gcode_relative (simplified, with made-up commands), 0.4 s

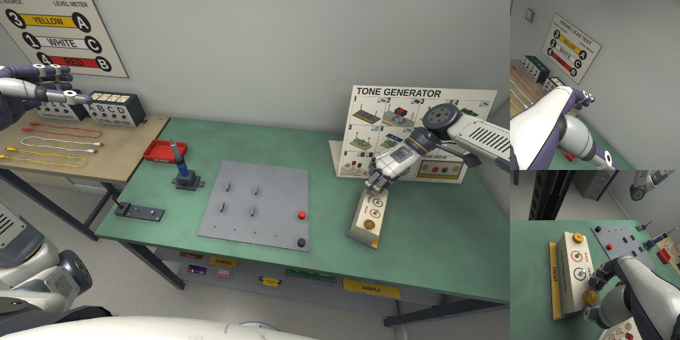R 549 -296 930, 0 1 -100, -52 85 1, 33, tips 15 23 124, 24 71 125, 6 71 125, -10 40 66, -22 39 59. L 443 400 1247, 76 -56 -33, -61 -79 -6, 96, tips 15 12 123, 21 -106 124, 4 -106 125, -13 -107 122, -28 -104 102. Base. Camera 127 12 1446, 64 10 -76, 15 -99 0

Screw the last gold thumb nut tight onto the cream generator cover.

T1 G91 G1 X0.1 Y0.2 Z1.0 A0.0 B0.1 C22.7 S32.8
